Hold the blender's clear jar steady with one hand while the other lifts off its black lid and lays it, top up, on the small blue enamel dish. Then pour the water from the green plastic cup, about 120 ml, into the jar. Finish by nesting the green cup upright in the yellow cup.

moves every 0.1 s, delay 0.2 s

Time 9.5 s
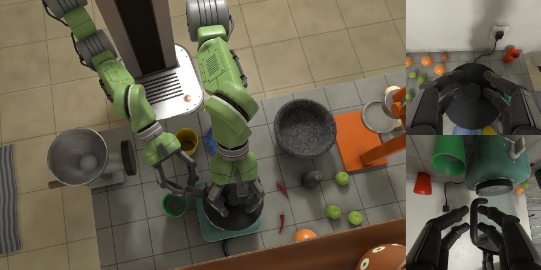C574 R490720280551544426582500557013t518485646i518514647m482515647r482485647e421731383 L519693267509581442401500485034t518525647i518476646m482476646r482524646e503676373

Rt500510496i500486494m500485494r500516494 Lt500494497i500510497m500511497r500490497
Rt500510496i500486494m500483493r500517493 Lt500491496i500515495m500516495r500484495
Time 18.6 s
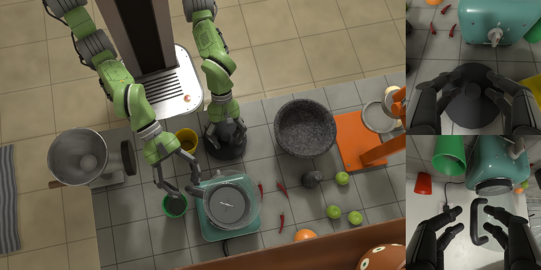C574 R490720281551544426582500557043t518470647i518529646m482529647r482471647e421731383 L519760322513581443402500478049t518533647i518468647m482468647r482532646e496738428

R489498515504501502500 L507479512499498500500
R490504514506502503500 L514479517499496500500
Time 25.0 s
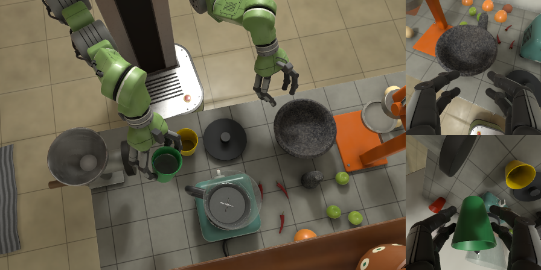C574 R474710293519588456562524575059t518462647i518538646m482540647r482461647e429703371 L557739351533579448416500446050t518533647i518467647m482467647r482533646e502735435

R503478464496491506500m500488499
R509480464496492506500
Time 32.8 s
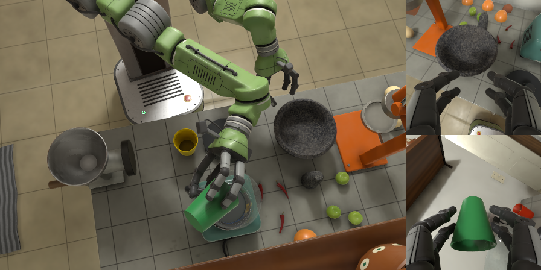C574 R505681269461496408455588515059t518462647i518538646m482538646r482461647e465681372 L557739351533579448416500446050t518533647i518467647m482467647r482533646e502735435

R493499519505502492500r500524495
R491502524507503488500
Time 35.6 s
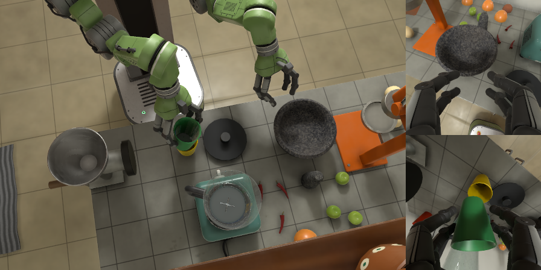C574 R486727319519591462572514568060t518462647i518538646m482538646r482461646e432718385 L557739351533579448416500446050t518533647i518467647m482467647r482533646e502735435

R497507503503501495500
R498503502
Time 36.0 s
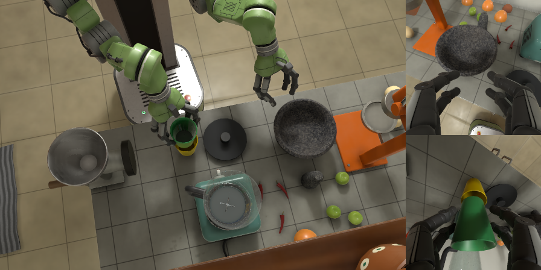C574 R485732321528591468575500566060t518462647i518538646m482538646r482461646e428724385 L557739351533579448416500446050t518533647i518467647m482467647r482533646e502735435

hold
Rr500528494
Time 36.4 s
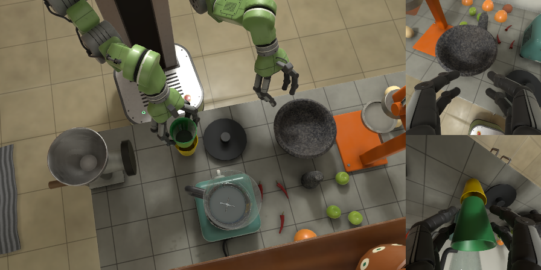C574 R485732321529590469575499566060t518462647i518538646m482538646r482461646e428725385 L557739351533579448416500446050t518533647i518467647m482467647r482533646e502735435

hold
hold
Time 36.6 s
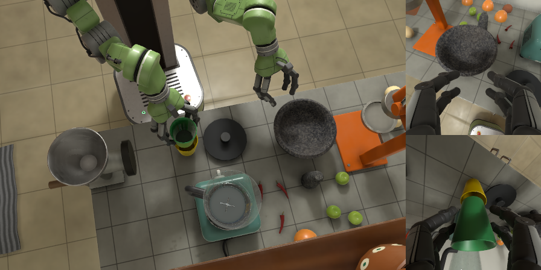C574 R485732321529590469575499566060t518462647i518538646m482538647r482461647e428725385 L557739351533579448416500446050t518533647i518467647m482467647r482533646e502735435

hold
R499501501499500499500
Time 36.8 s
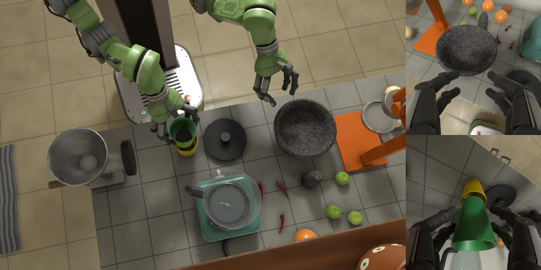C574 R485732321529591469575499566060t518462647i518538646m482539647r482462647e427725385 L557739351533579448416500446050t518533647i518467647m482467647r482533646e502735435

R500505501498500499500
R500512502498500498500
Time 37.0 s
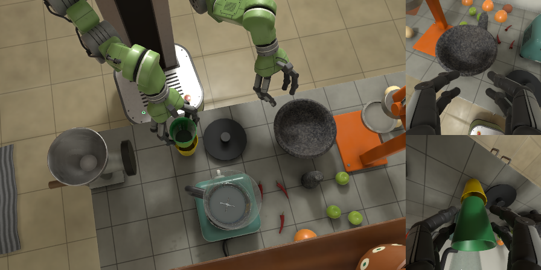C574 R485732321529590469575499566060t518462647i518538646m482539647r482462647e427725385 L557739351533579448416500446050t518533647i518467647m482467647r482533646e502735435

R500517502498500498500
R499521501m500474495
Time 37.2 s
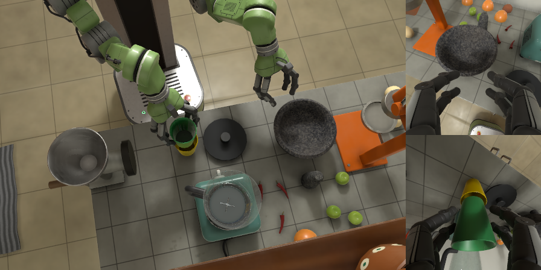C574 R485733321530590468575499566060t518462647i518538646m482539647r482462647e427726386 L557739351533579448416500446050t518533647i518467647m482467647r482533646e502735435

R499522501
R499521501
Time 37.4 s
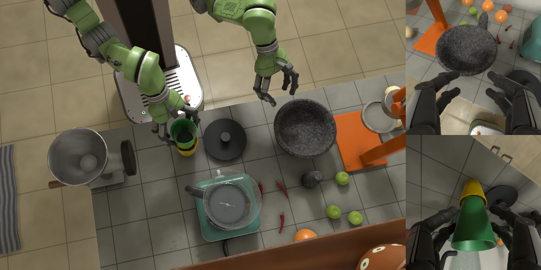C574 R485736321531589467575499566060t518462647i518538646m482539647r482462647e426729387 L557739351533579448416500446050t518533647i518467647m482467647r482533646e502735435

R499517501
R499512501
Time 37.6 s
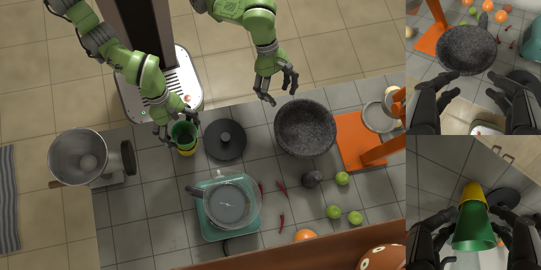C574 R485741321531589466575499566060t518462647i518538646m482539647r482462647e425731389 L557739351533579448416500446050t518533647i518467647m482467647r482533646e502735435

R499508501
R499504501m500473494
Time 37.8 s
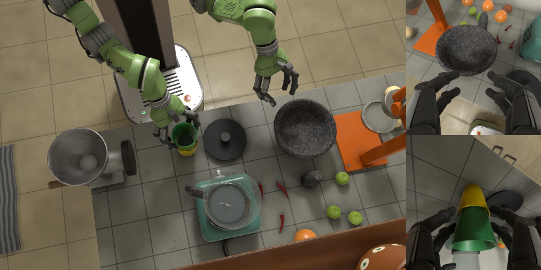C574 R485745321531589466575499566060t518462647i518538646m482539647r482462647e424733390 L557739351533579448416500446050t518533647i518467647m482467647r482533646e502735435

R499502500r500528493
hold
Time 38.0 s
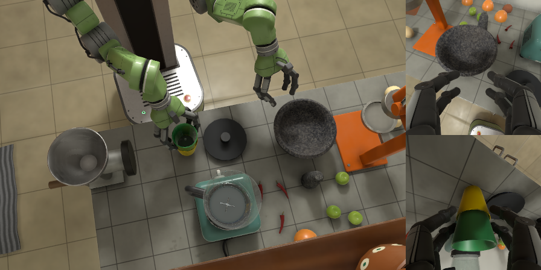C574 R485747321531589466575499566060t518462647i518538646m482539647r482462647e423734391 L557739351533579448416500446050t518533647i518467647m482467647r482533646e502735435

R499501501
hold
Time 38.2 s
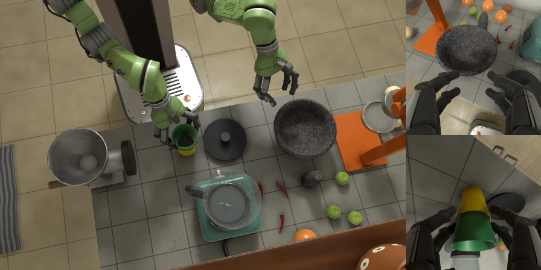C574 R485747321531589466575499566060t518462647i518538646m482539647r482462647e423734391 L557739351533579448416500446050t518533647i518467647m482467647r482533646e502735435

hold
Rt500497500i500503500m500475495r500525495
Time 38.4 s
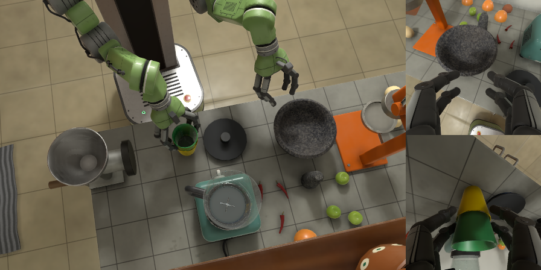C574 R485747321531589466575499566060t518462647i518538646m482539647r482462646e423734391 L557739351533579448416500446050t518533647i518467647m482467647r482533646e502735435

Rt500491500i500509500m500481497r500519497
Rt500487500i500513500m500488499r500512499
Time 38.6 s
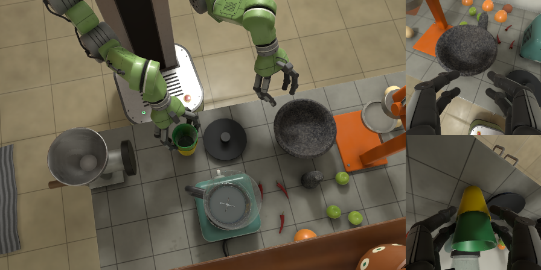C574 R485748321531589466575499566060t518462647i518538646m482539647r482462646e423734391 L557739351533579448416500446050t518533647i518467647m482467647r482533646e502735435

Ri500511500m500490499r500510499
Rm500493499r500507500
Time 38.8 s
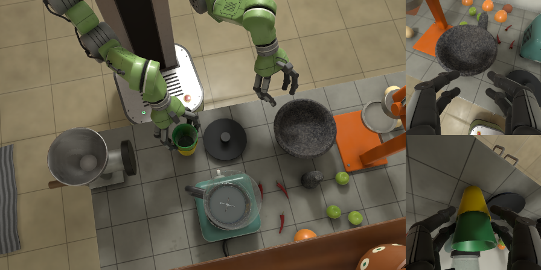C574 R485748321531589466575499566066t518459647i518541647m482539647r482462646e423734391 L557739351533579448416500446050t518533647i518467647m482467647r482533646e502735435

Rm500495500r500505500
Rm500497500r500503500
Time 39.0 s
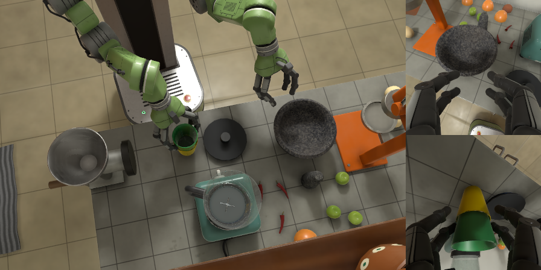C574 R485747321531589466575499566082t518450647i518549647m482539647r482461647e423734391 L557739351533579448416500446050t518533647i518467647m482467647r482533646e502735435

Rm500499500r500501500
R499501501500500500500m500501500r500498500
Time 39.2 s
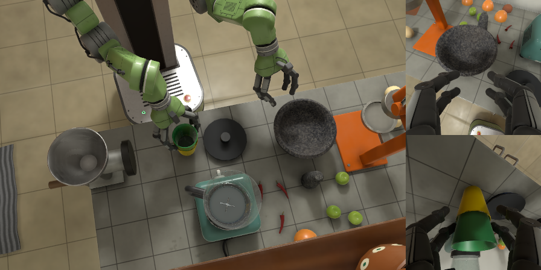C574 R485747321531589466575499566086t518449647i518551647m482540647r482461647e423734391 L557739351533579448416500446050t518533647i518467647m482467647r482533646e502735435

Rm500503500r500496500
Rm500505500r500494500
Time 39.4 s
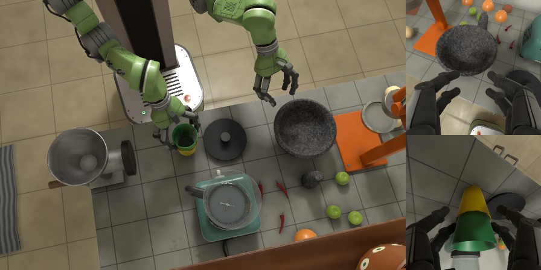C574 R485748321531589466575499566086t518449647i518551647m482540647r482460647e423734391 L557739351533579448416500446050t518533647i518467647m482467647r482533646e502735435

Rm500508500r500492500
Rm500508500r500492500
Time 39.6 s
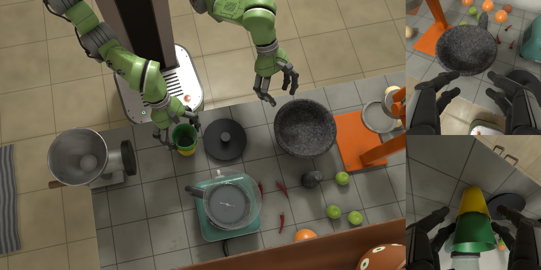C574 R485748321531589466575499566086t518449647i518551647m482541647r482459647e423735391 L557739351533579448416500446050t518533647i518467647m482467647r482533646e502735435

Rm500506500r500494500
hold
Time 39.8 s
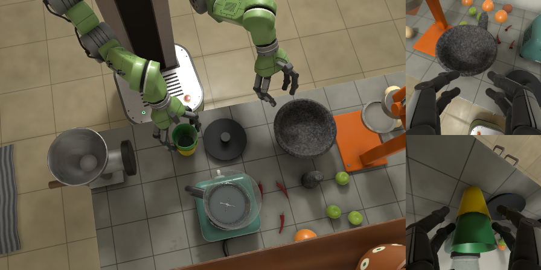C574 R485748321531589466575499566086t518449647i518551647m482545647r482455647e423735391 L557739351533579448416500446050t518533647i518467647m482467647r482533646e502735435

hold
hold
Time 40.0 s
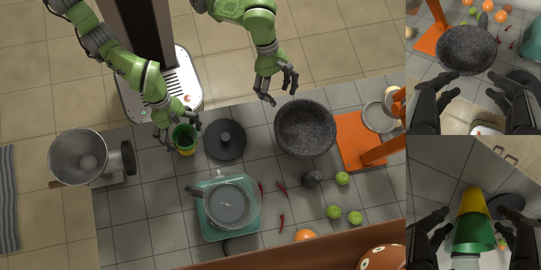C574 R485748321531589466575499566086t518449647i518551647m482550647r482450647e423735391 L557739351533579448416500446050t518533647i518467647m482467647r482533646e502735435

R498496502
R496492503
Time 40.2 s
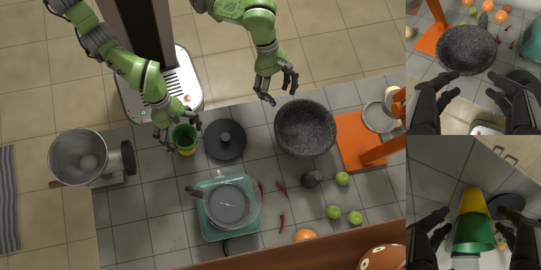C574 R485748321531589466575499566086t518449647i518551647m482551647r482449647e423735391 L557739351533579448416500446050t518533647i518467647m482467647r482533646e502735435

R493486506
R491481509
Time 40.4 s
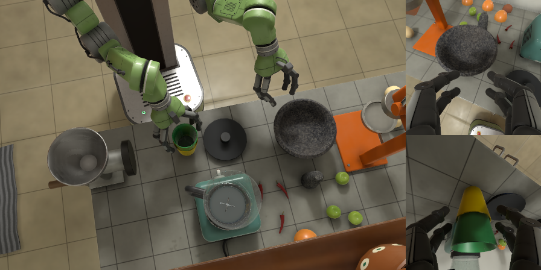C574 R485748322531589466575499566086t518449647i518551647m482551647r482449647e423735391 L557739351533579448416500446050t518533647i518467647m482467647r482533646e502735435

R489475513
R488469515
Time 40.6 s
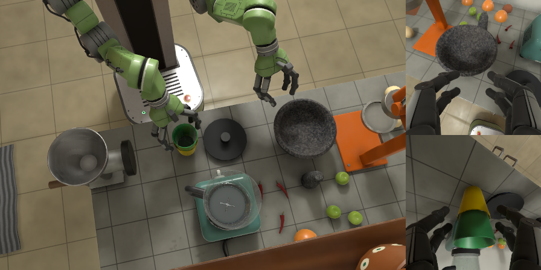C574 R484745322531589466575499566086t518449647i518551647m482551647r482449647e423734391 L557739351533579448416500446050t518533647i518467647m482467647r482533646e502735435

R486467515
R486467515
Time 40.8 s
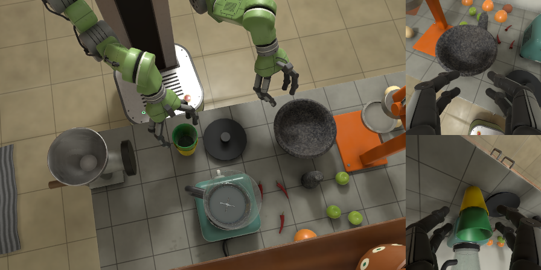C574 R482740325531589466575499566086t518449647i518551647m482551647r482449647e422733392 L557739351533579448416500446050t518533647i518467647m482467647r482533646e502735435

R488471513
R490476511
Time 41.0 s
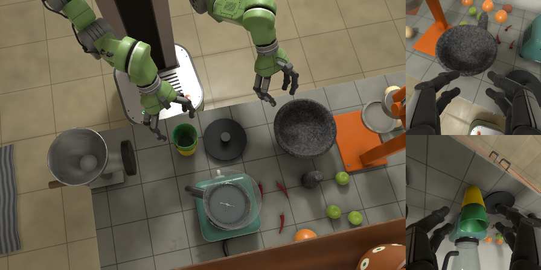C574 R479734328531589466575499566086t518449647i518551647m482551647r482449647e422730392 L557739351533579448416500446050t518533647i518467647m482467647r482533646e502735435

R493484508
R495490505
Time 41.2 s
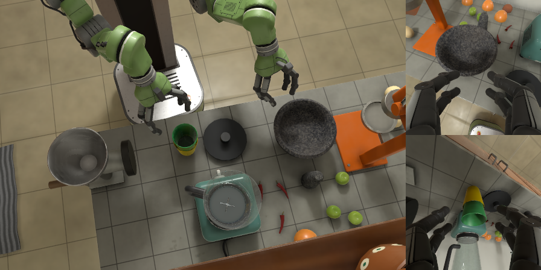C574 R477728330531588466575499566086t518449647i518551647m482551647r482449647e421727393 L557739351533579448416500446050t518533647i518467647m482467647r482533646e502735435

R498495503
hold
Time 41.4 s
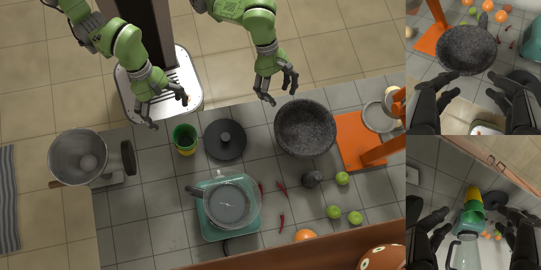C574 R475724332531589466575499566086t518449647i518551647m482551647r482449647e421724393 L557739351533579448416500446050t518533647i518467647m482467647r482533646e502735435

R499500501
hold
